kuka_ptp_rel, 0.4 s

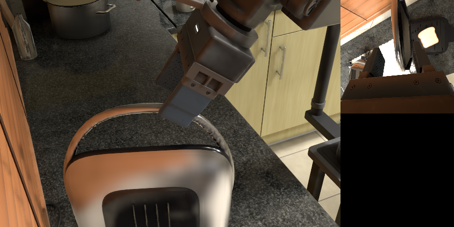R joints -25 20 53 -22 79 42, 512 118 425, 56 -15 -82, -29 -96 -3, 57. Camera 662 515 728, -27 -74 -61, -93 37 -4

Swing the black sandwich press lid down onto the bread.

PTP_REL {A1 1.27, A2 0.63, A3 3.03, A4 0.43, A5 -3.96, A6 0.30}
